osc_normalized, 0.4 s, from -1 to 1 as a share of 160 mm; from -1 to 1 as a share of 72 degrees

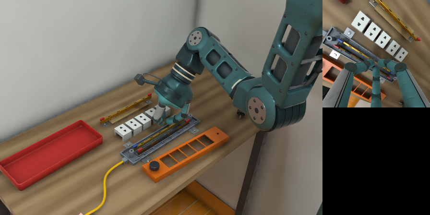R 412 -14 57, 25 -2 -97, 16 -99 7, 10, tips 0 -14 153, 12 7 153, -11 7 153. Base. Camera -174 577 733, 57 -56 -61, -67 -74 5

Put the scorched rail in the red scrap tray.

[-0.071, 0.062, -0.031, 0.078, 0.105, -0.375, 0.86, 0.000, 0.000, 0.000, 0.000, 0.000, 0.000, 0.000, 0.000, 0.000, 0.000, 0.000, 0.000]
